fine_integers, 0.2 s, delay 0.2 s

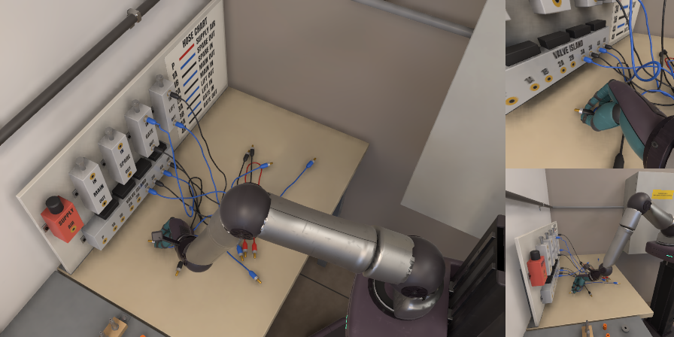R 682 -87 14, 62 11 -78, 17 -98 0, 2, tips 17 33 125, 16 57 126, 7 44 68, -10 41 61, -21 40 55. Base. Camera 245 507 1280, 16 -57 -80, -96 -27 0
68158,-8657,1389,-28989,-2545,-10276,248,1668,3308,12490,1616,5740,12637,657,4371,6778,-965,4108,6058,-2128,4032,5458,0,0,0

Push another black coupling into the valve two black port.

68065,-8631,1098,-28999,-2544,-10195,0,1488,3929,12314,1681,5156,12471,628,4374,6847,-978,4091,6084,-2098,4030,5442,-5,1,0
